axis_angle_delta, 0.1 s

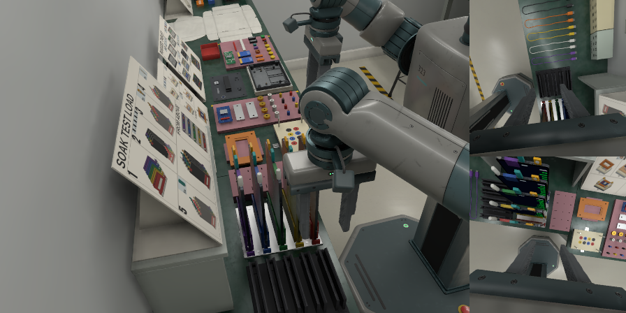R 410 -79 354, 9 0 -100, -5 -100 -1, 60. L 542 324 355, 0 0 -100, 100 -6 0, 60. Camera 720 712 893, -8 -75 -65, -97 20 -11

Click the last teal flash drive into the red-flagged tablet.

right position: -0.4 -0.9 0.0; rotation: -0.74 0.67 -0.03 0.6
left position: 0.0 0.1 -0.1
